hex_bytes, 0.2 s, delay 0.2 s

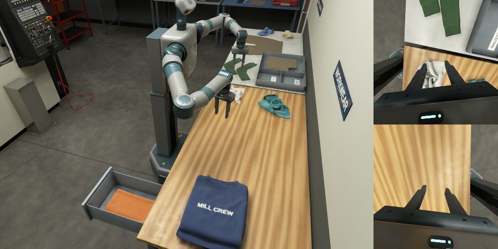R 201 937 1243, -1 100 -1, -80 0 59, 62. L 407 934 1893, 0 100 0, 100 0 2, 59. Base. Camera 1941, -1 63 77, 100 2 0

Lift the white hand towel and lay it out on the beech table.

60D82D8408097F47B183C8048008018008008008A4800800800
